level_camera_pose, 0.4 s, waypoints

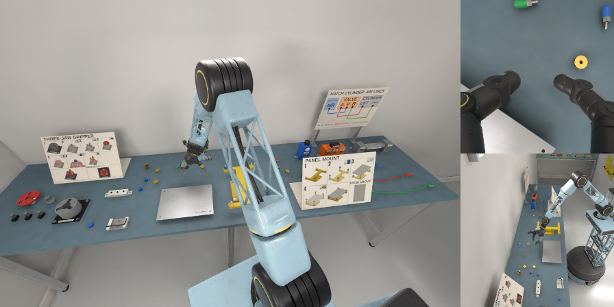R -236 796 772, -29 89 35, 77 0 64, 39, tips 0 -32 176, 30 125 157, 0 30 178, -30 125 157. Base. Camera 928, 0 68 74, 100 0 0
R441699443471589535577500564039t500500500i500500500m500500500r500500500 B500500500

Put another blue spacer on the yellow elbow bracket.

R404701440471588539580500560040
